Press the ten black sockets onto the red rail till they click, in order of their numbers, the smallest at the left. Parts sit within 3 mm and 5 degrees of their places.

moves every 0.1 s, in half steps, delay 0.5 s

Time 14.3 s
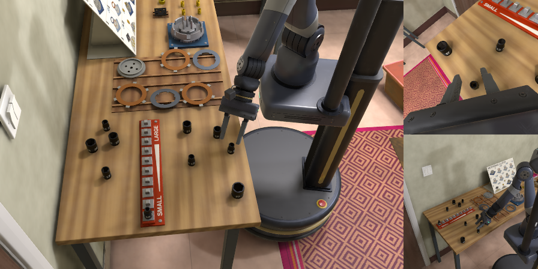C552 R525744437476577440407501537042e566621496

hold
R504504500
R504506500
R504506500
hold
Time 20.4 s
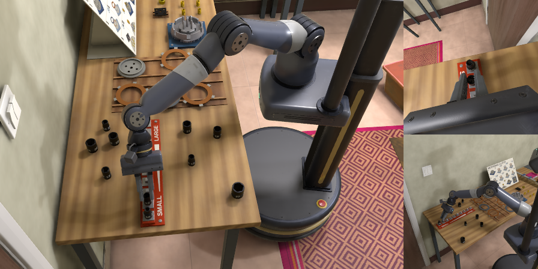C552 R465748388512577438402500481017e523667471

R507516505503500499500
R505500504500500500500
R503498503
hold
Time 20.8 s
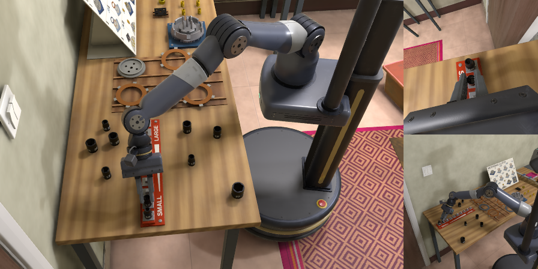C552 R465750387512577438402501481017e523668470

hold
R503498503499500502510
R503498503499500502506
hold
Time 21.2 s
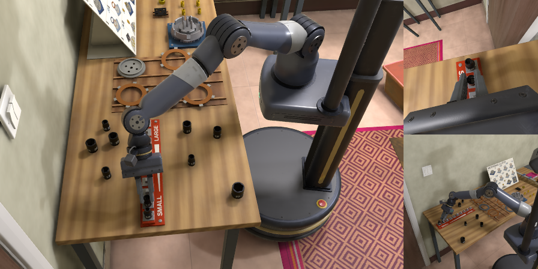C552 R465750387512577438402501481017e523668470

hold
R505488504
R507470505500502500500
R515464516500504500521
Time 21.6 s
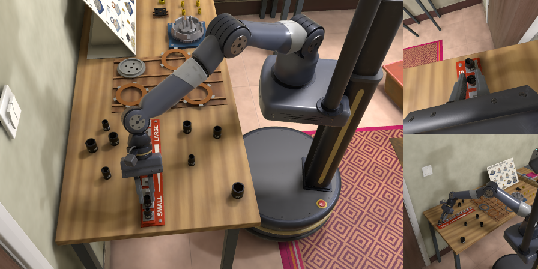C552 R465749388512577438402500481023e523667471

R531470537498510499500
R547484558498516499500
R557496570500518500500
R561500576500520500500
R561502576500520500500
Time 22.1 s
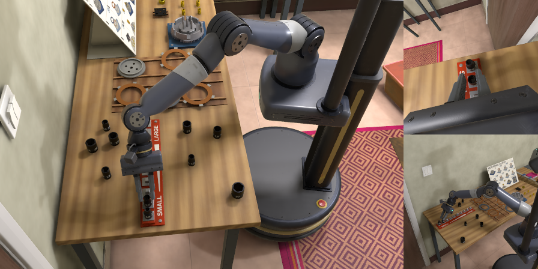C552 R465745388511577438402500482024e525662472

R563504577500518500500
R561504576500518500500
R555506570500518500500
R548512561500516500500
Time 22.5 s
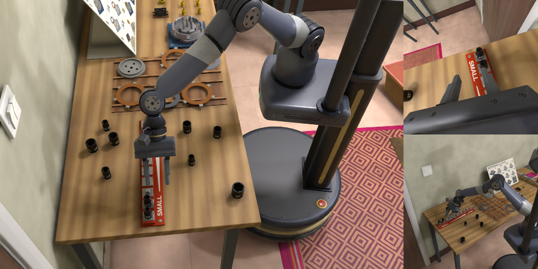C552 R475742401504577436400500495044e535644481

R536518546500512500500
R524522528500506500500
R512518513500502500500
hold
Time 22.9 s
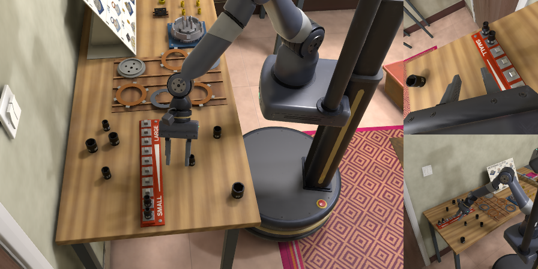C552 R488742417494577436400500510044e544633489

R506502502
hold
hold
hold
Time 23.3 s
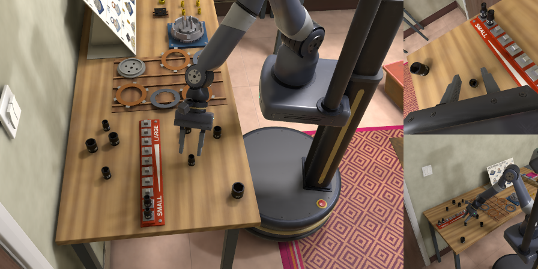C552 R495746426489576436402500518044e546631491

hold
R502502501
hold
hold
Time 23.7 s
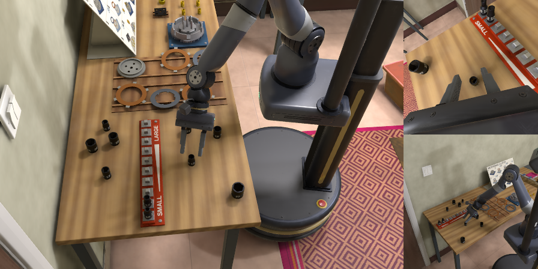C552 R495746426489576437402500518044e546631491

hold
R504518500
R503532499500502500500
R502534501
R501524503500500500460
R503516503500500500460
R504506501500500500460
R504502501500500500467
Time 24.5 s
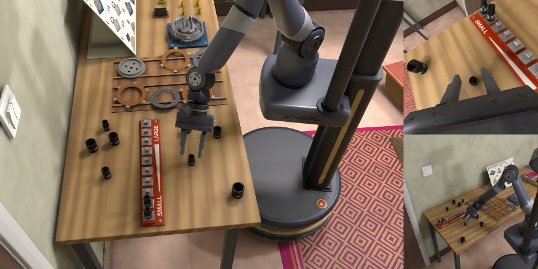C552 R495750425488577437402500518044e544633489

hold
hold
hold
hold
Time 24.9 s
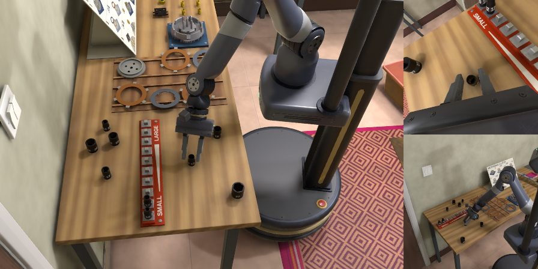C552 R495753426488577437402500518024e542635488

hold
R501480498
R492460493499504502500
R473454475499510502500
R451456454500514500500
R436468442500518500500
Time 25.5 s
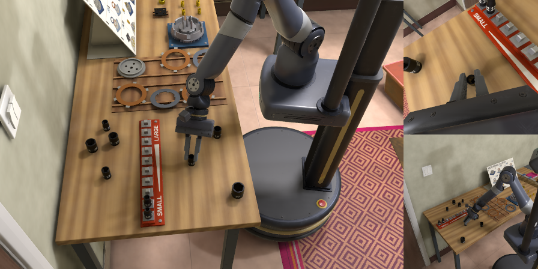C552 R495753426489577437402500518018e542635488

R430480435497522501500
R426490434497524501500
R428494435498522499500
R439498445500518500500
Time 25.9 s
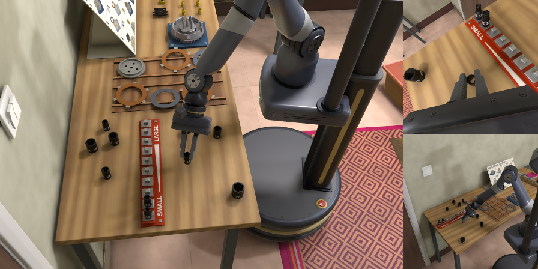C552 R488744420484577438403500525018e545632488

R450502456499516502500
R467508468497512501500
R483514483498508499500
R493510495500504500500
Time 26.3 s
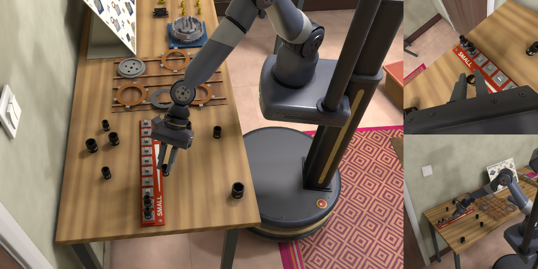C552 R472741405475577441408500540018e540640480

R500504500
hold
hold
R501504503
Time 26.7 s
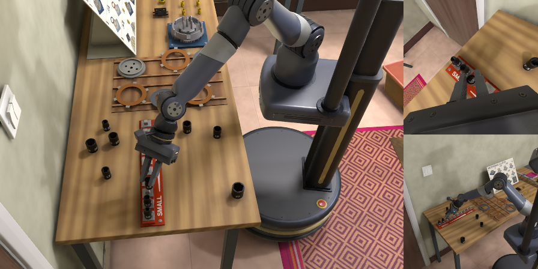C552 R463743397469576443412500548018e537646475

R501512503
R501518503
R503522503
R504526501501498498500
R507534503503498497500
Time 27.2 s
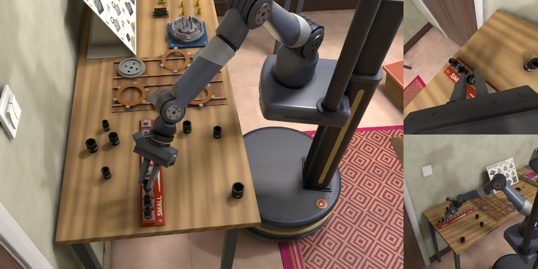C552 R463744397469577444413500549018e536647475

R509542505506500496500
R511550506507500494500
R511542506
hold
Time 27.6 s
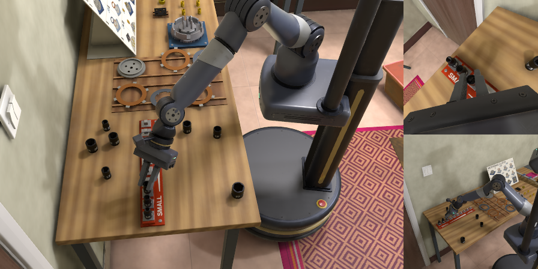C552 R462747397469576443412500548018e535649474

hold
R507518505503500499500
R503500503500500500500
R503496503
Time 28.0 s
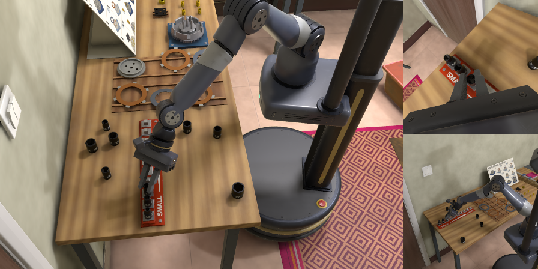C552 R462750397470577443412501548018e534650473

R503494503
hold
hold
R503498503
hold
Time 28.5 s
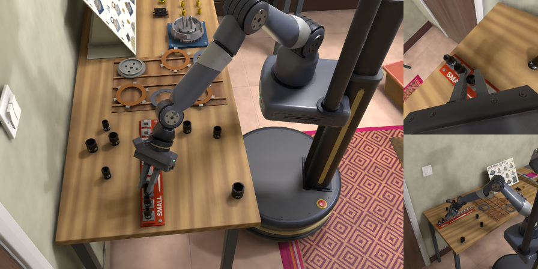C552 R462750397470577443412501548018e534650473

hold
hold
R503498503500500500510
R503498503500500500506
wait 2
R504494501
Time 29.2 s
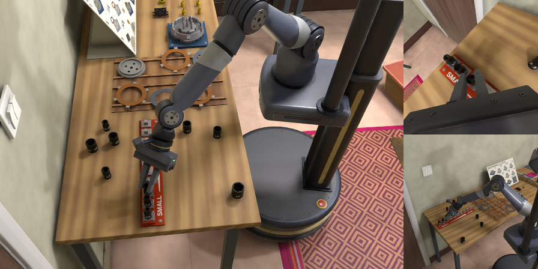C552 R462750397470577443412501548018e534650473

R503472503499500502500
R494460515499502502521
R478468543499508502500
R460482568499512502500
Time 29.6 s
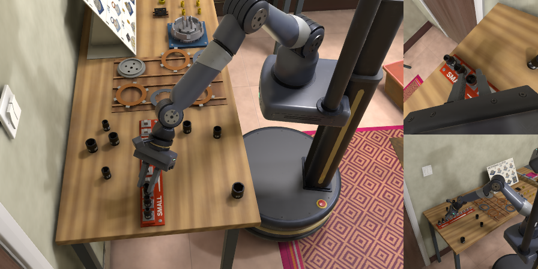C552 R462749397470577443412501548024e534650474

R450492582500516500500
R449498585500516500500
R449502585500516500500
R448500587499516502500
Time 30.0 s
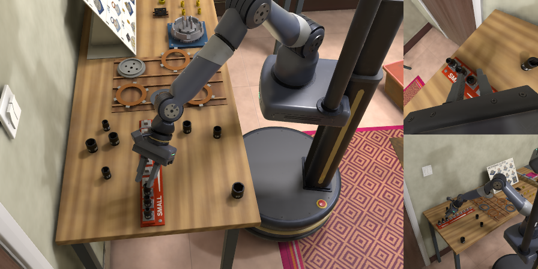C552 R460743401467576444414500551037e536646477

R449500585499516502500
R447500589500518500500
R449500585500516500500
R449500585499516502500
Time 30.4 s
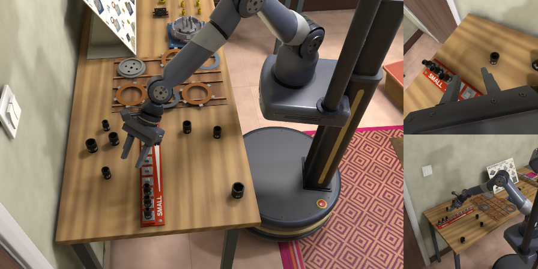C552 R448742420461576448420500561045e532644485

R447502589499516502500
R452504582500516500500
R459512570500514500500
R469518555501510503500
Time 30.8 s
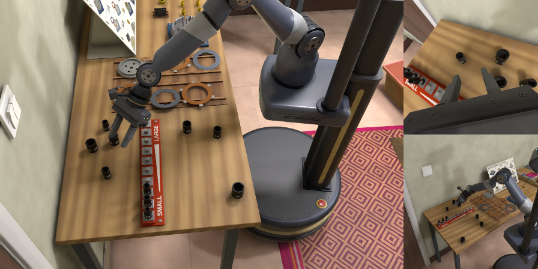C552 R436742439455576453428500570045e528644493

R481520533499506502500
R494518517500504500500
R499512508
hold
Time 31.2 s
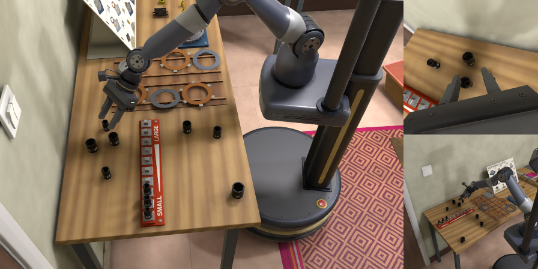C552 R425743456449575458437501578045e523646500

hold
R503516503499498502500
R502532505
R502534505
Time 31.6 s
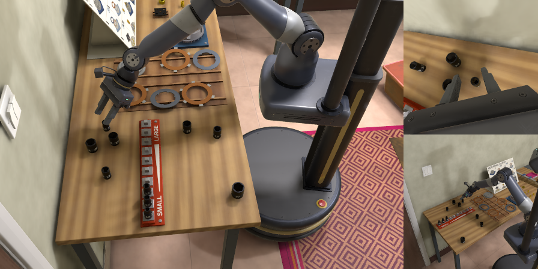C552 R422747461448575460440500580045e521648502

R503524503500500500460
R504514501500500500460
R504506501500500500460
hold
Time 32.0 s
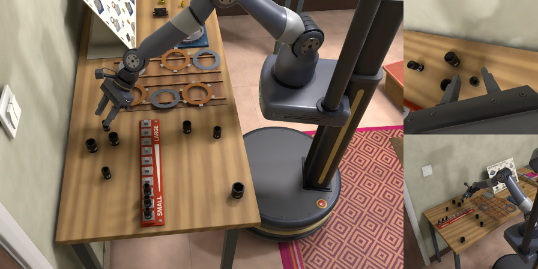C552 R421750461448575460439500579045e519650502

hold
hold
hold
hold
